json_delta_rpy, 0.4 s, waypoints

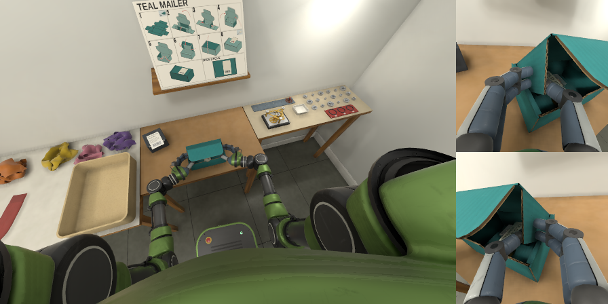R 572 -70 99, 82 54 -19, 53 -84 -10, 1, tips 0 -7 145, 12 10 145, -12 11 146. L 559 129 99, 91 -38 -19, -37 -92 10, 0, tips 0 11 145, 12 -7 146, -12 -7 146. Base. Camera 98 -13 851, 51 -10 -86, -19 -98 0

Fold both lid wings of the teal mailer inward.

{"right": {"position": {"x": -0.6, "y": 1.4, "z": 3.8}, "rotation": {"roll": -0.2, "pitch": 0.3, "yaw": 0.5}, "grip": 0.10, "thumb": {"thumb_x": 0.0, "thumb_y": -8.4, "thumb_z": 0.0}, "index": {"index_x": 0.0, "index_y": 6.9, "index_z": 0.5}, "middle": {"middle_x": 0.0, "middle_y": 6.7, "middle_z": 0.4}}, "left": {"position": {"x": 0.4, "y": -1.5, "z": -3.3}, "rotation": {"roll": -0.1, "pitch": 0.5, "yaw": -0.5}, "thumb": {"thumb_x": 0.0, "thumb_y": -13.5, "thumb_z": -7.0}, "index": {"index_x": 0.0, "index_y": 7.9, "index_z": -2.5}, "middle": {"middle_x": 0.0, "middle_y": 10.2, "middle_z": -4.3}}, "base": {"forward": 0.2, "left": 0.5, "turn_left": 0.0}}
